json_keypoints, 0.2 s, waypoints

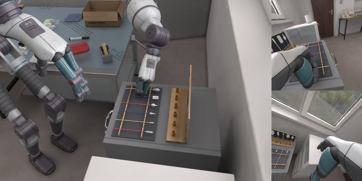R 679 -143 1111, 0 0 -100, 100 0 0, 119, tips 21 -14 152, 30 130 154, 6 130 155. L 630 224 744, -25 -25 -93, -59 81 -5, 0, tips 24 -48 133, 28 -67 136, 8 -54 93. Camera 1100 -391 1492, -44 57 -69, 82 56 -7
{"right": {"points": [678.8, -142.7, 1231.1, 609.3, -142.6, 1111.1, 748.3, -142.7, 1111.1], "thumb": [21.2, -13.5, 151.9], "index": [30.0, 129.5, 153.6], "middle": [5.7, 130.2, 154.5]}, "left": {"points": [660.3, 253.8, 856.2, 623.8, 232.1, 743.5, 635.6, 215.9, 744.6], "thumb": [24.3, -47.7, 133.4], "index": [27.8, -67.1, 136.0], "middle": [8.3, -54.4, 92.7]}}

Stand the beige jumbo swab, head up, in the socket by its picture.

{"right": {"points": [678.9, -142.7, 1231.3, 609.5, -142.5, 1111.3, 748.5, -142.7, 1111.3]}, "left": {"points": [660.3, 253.8, 860.2, 623.8, 232.1, 747.5, 635.5, 215.9, 748.6], "thumb": [24.4, -48.0, 133.0], "index": [27.7, -65.8, 134.4], "middle": [8.3, -53.9, 89.7]}}
